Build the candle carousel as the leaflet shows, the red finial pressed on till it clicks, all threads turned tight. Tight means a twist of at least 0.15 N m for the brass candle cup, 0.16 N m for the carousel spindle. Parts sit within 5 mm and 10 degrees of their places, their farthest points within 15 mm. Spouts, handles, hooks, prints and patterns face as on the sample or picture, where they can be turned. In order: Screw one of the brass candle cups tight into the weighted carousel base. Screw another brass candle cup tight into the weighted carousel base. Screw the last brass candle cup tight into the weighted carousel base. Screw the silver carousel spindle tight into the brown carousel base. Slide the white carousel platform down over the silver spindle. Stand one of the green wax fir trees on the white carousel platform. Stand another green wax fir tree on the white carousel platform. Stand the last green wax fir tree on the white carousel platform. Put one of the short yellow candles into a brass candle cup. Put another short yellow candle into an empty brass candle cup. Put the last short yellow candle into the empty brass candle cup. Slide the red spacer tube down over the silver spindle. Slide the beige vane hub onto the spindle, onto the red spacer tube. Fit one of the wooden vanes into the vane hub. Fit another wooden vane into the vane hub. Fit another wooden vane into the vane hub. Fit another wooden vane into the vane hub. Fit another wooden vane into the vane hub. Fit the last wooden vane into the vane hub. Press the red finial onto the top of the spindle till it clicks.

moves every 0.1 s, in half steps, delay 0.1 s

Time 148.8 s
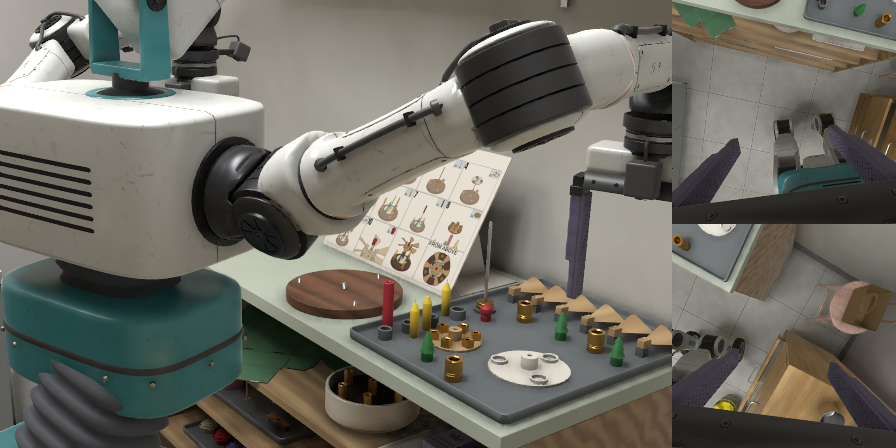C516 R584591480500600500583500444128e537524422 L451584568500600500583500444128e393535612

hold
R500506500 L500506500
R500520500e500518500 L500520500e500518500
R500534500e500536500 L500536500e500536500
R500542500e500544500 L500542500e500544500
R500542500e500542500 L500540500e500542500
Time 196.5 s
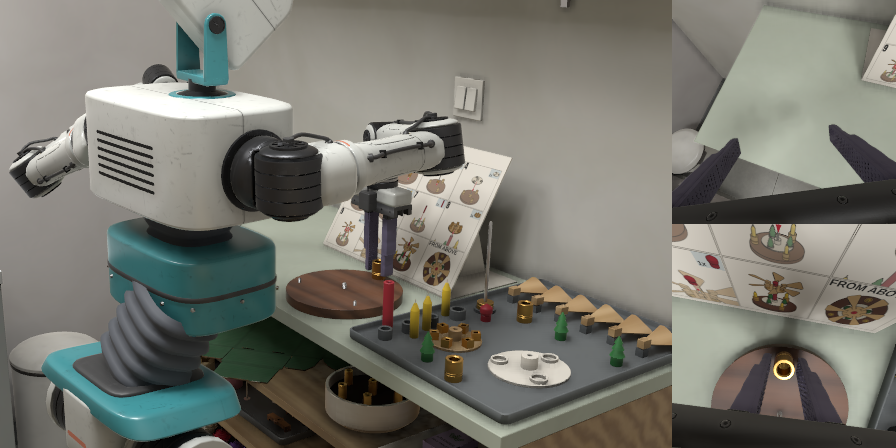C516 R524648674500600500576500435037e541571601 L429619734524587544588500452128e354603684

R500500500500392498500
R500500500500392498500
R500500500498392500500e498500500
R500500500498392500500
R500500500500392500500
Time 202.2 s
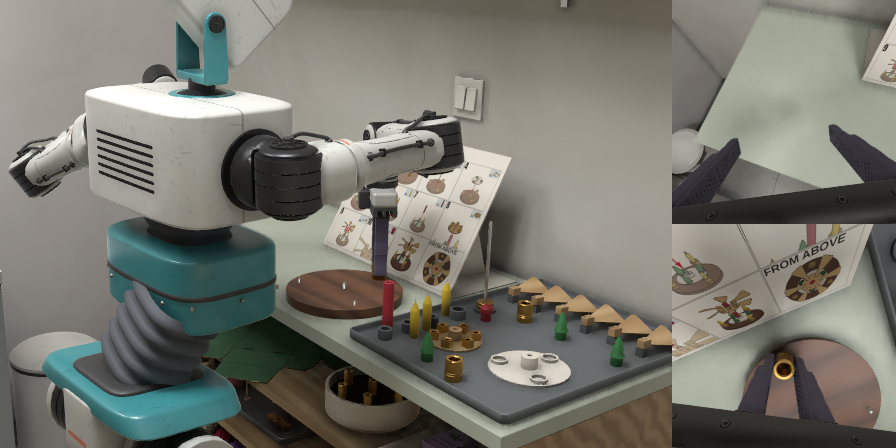C516 R524648673500600500488500401028e541570601 L428619734524587544588500452128e354603684

R500504500500604500500
R500504500500596500500
R500502500500560500500
R500502500500522500500
hold
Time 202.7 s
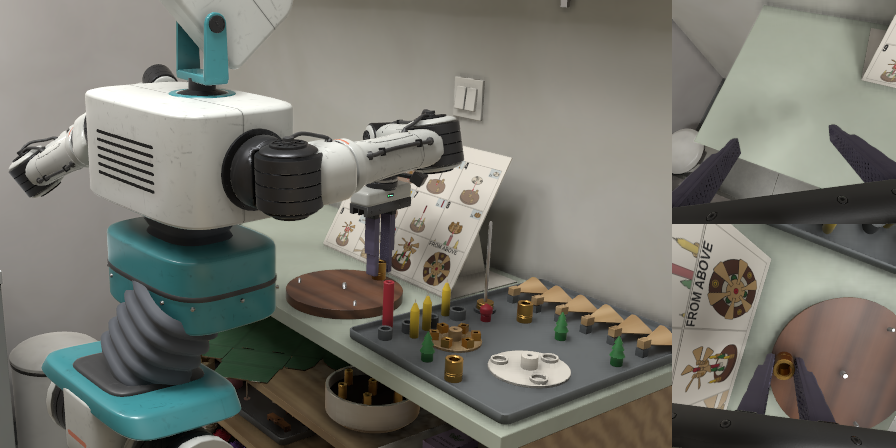C516 R524649673500600500430500429028e540569601 L429619734524587544588500452128e354603684

hold
R500504500500524500492
R500506500500544500500e498496502
R500504500500532500500
R500504500
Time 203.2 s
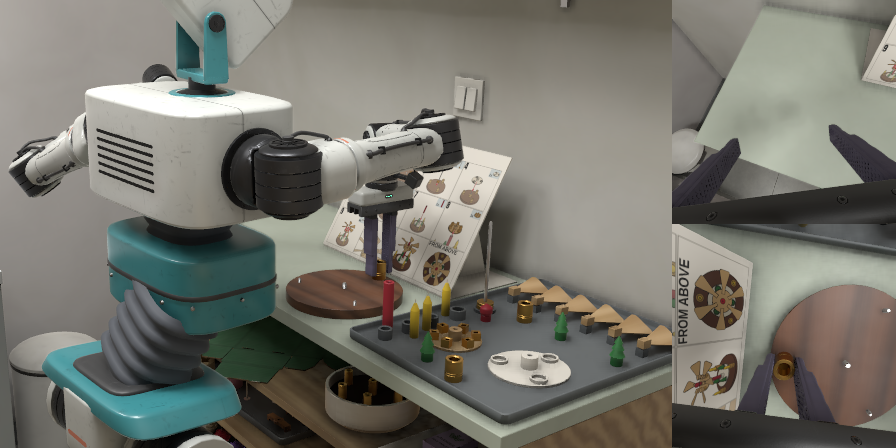C516 R524649674500600500417500445028e540569602 L428619734524587544588500452128e354603684

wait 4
R500504500500502500510
hold
hold
R500504500500500500500
hold
hold
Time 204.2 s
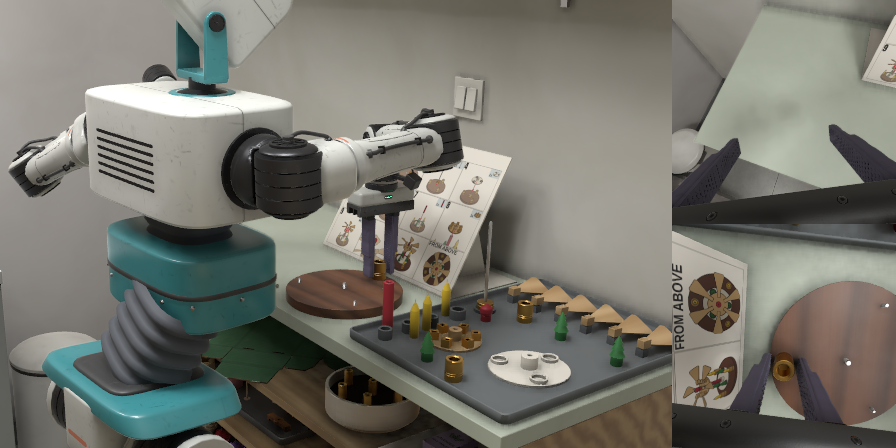C516 R524649673500600500416500446038e540569602 L429619734524587544588500452128e354603684

R500498500500476500500
R500498500500436500500
R500498500500408500500
R500498500500398500500e500498500
R502498500500398500500
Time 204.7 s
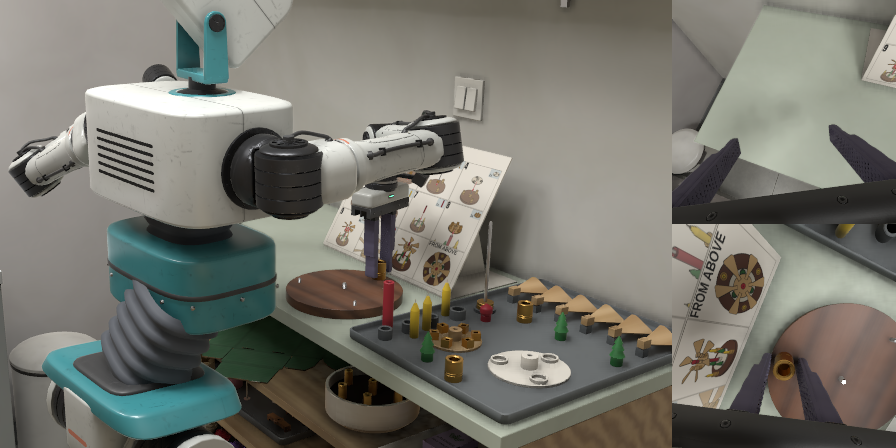C516 R523649674500600500446500416038e540570601 L429619734524587544588500452128e354603684

R500496500500398500500
R500498500500398500500
R500498500500398500500e500498500
R500498500500422500491
R500498500500462500500
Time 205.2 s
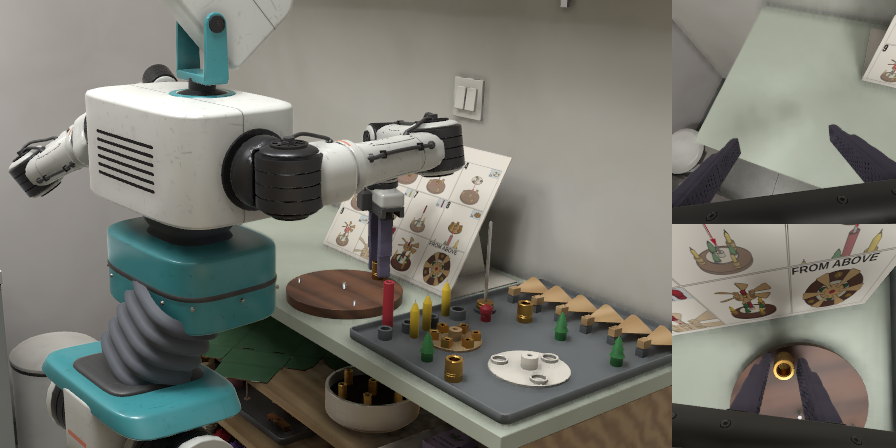C516 R524648673500600500540500408038e541570601 L429619734524587544588500452128e354603684

hold
hold
R500500500500502500491
hold
R500500500500500500491
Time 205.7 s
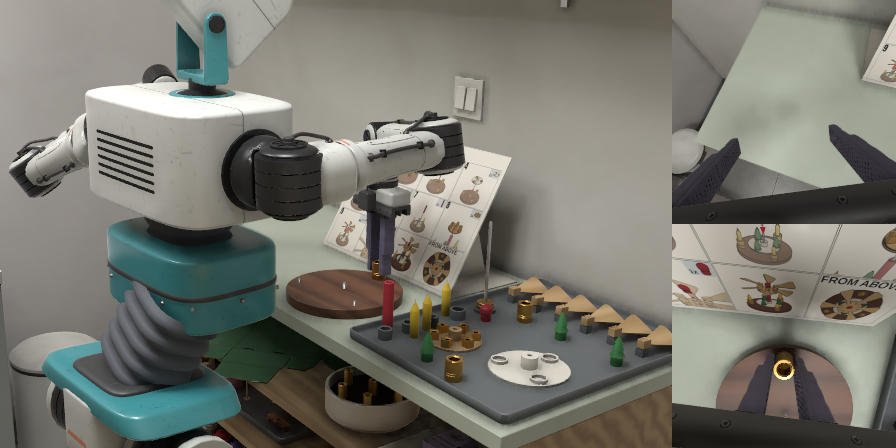C516 R524648673500600500555500416028e541570601 L429619734524587544588500452128e354603684

hold
R500502500500508500500
R500506500500520500500
R500506500500524500500
hold
hold
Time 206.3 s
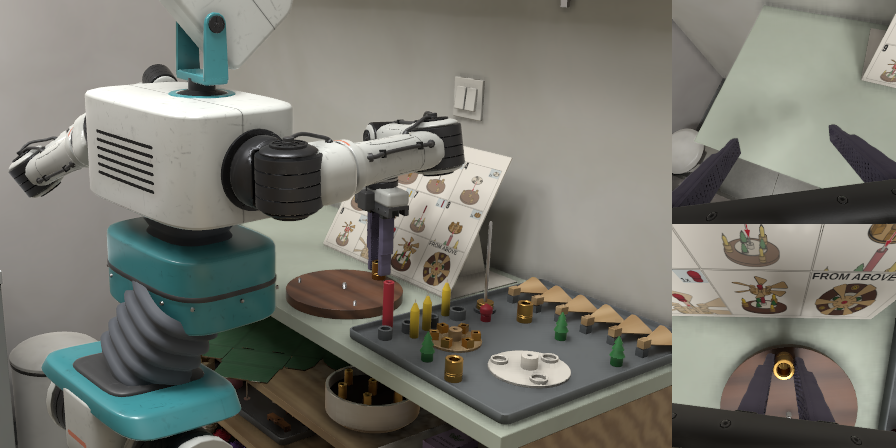C516 R524648673500600500545500411028e541570601 L428619734524587544588500452128e354603684

hold
R500506500500504500510
hold
hold
hold
hold
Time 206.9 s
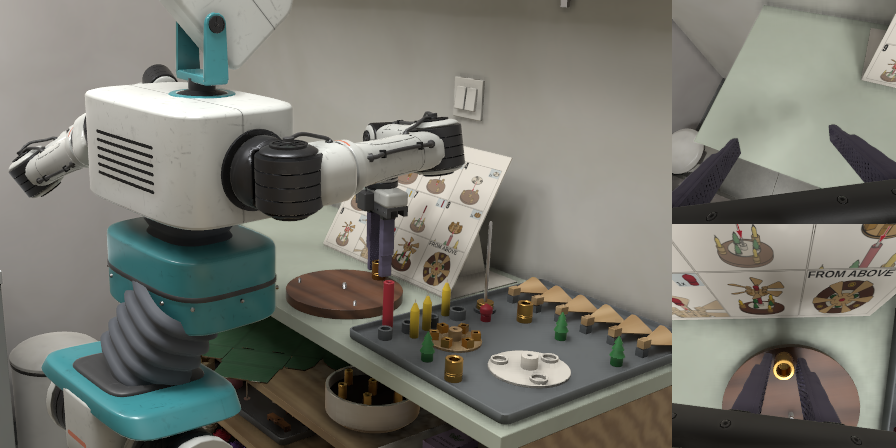C516 R524649673500600500544500410037e541570601 L429619734524587544588500452128e354603684

R498500500500500500500
R498492500
R500480500
R502466500
R500454500
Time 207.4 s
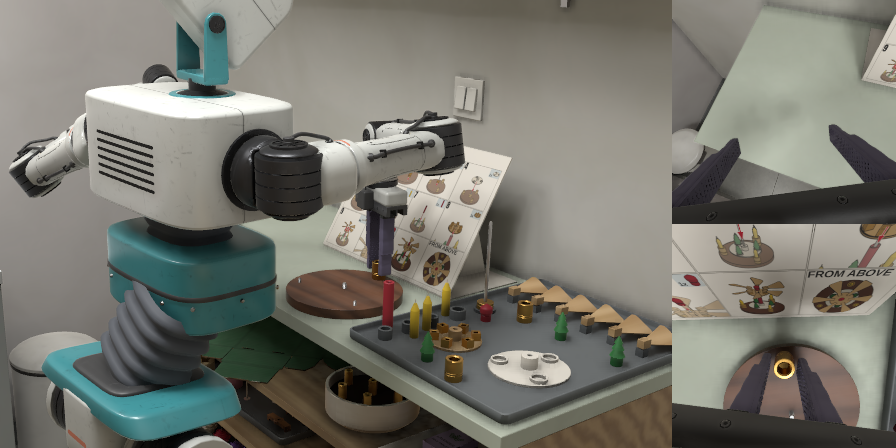C516 R524647674500600500544500410037e541570601 L429619734524587544588500452128e354603684

R501442490500494500500
R502430472500484500500e519456475
R507440445500472500504
R513468417498456500500
R524492404498444500500
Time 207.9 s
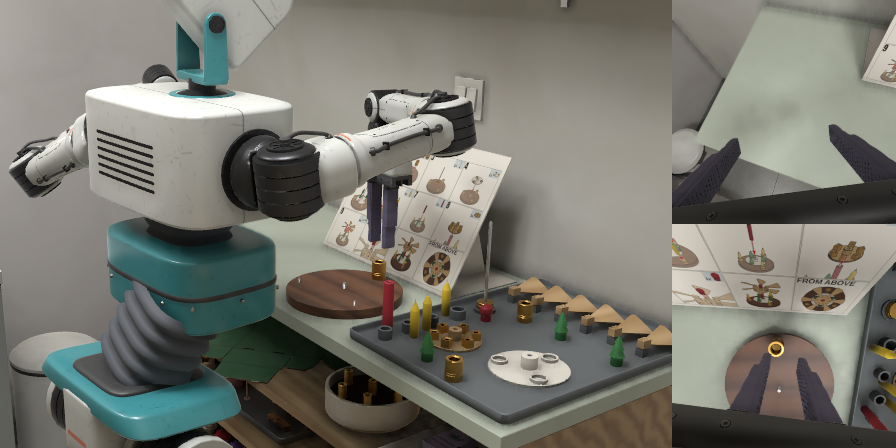C516 R525631665501600501558500419037e549560590 L428619734524587544588500452128e354603684

R536500406498440500500
R551502413498438502500e545502411
R565502420498436502500
R576502433498438500500
R585502447498442498500
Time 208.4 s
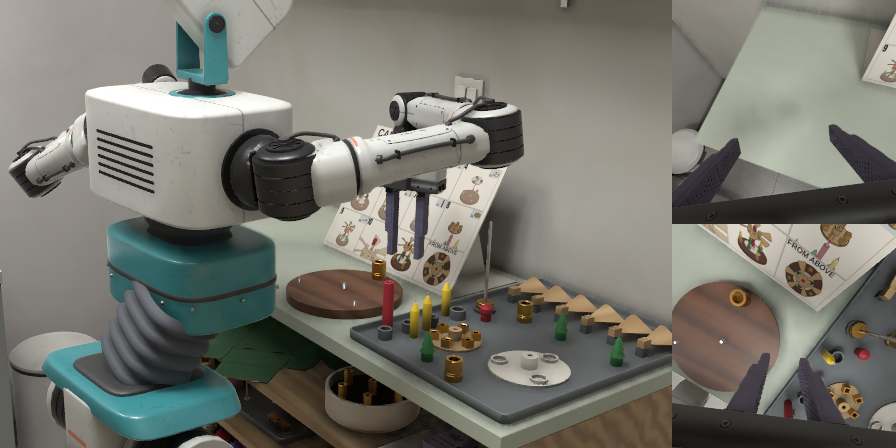C516 R538630641500600501593501465041e560561566 L429619734524587544588500452128e354603684

R592502456498446498500
R598500466498448500500
R601500476498452500500e504502474
R601502484500454498500e503502486
R602502490500456498500e500504498 Le504502502
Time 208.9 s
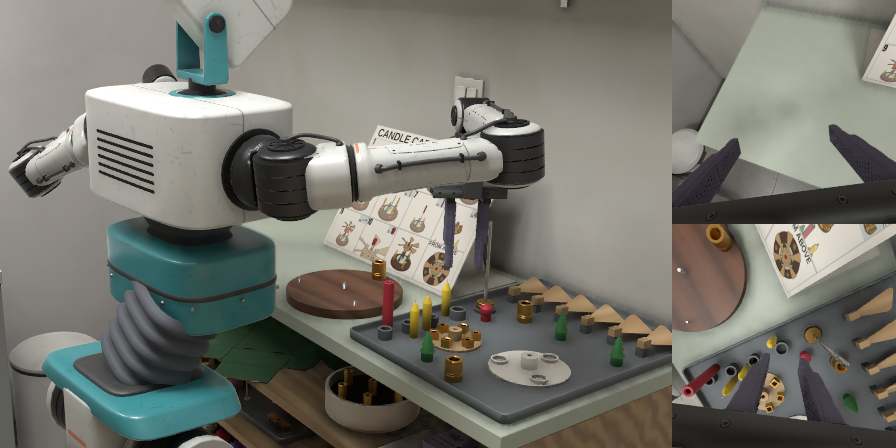C516 R565630631499600500599501513041e563564555 L429619734524587544588500452128e354603684

R602508494500460498500e498504508
R586526499500466498500e499514516
R562552500500476498500
R536560502500486498500
R514548501
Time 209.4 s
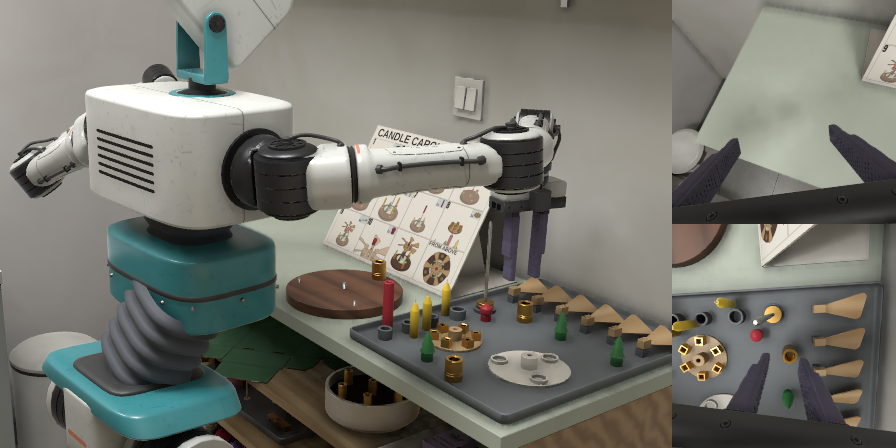C516 R586636629499600500591501542041e563567558 L429619734524586544588500452128e354603684

R502528502
R498512500
hold
hold
hold
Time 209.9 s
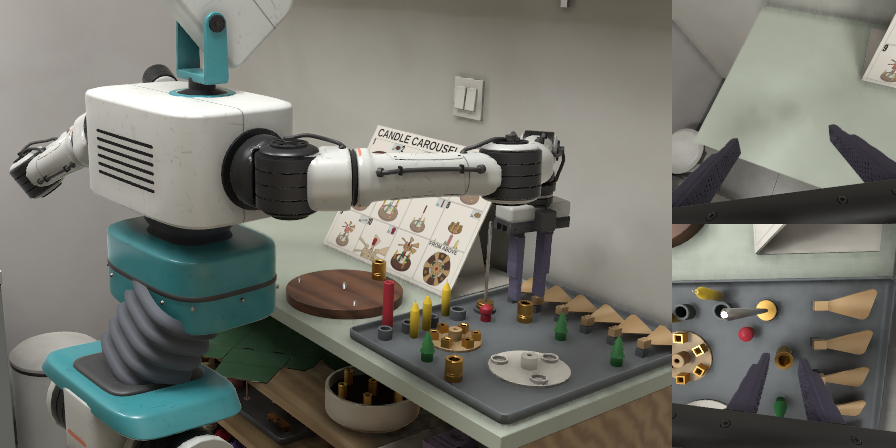C516 R588643629500600500590500544041e563571559 L429619734524587544588500452128e354603684

R500508502
R502518502
R502528500
R500532500
R500528500
R500520500
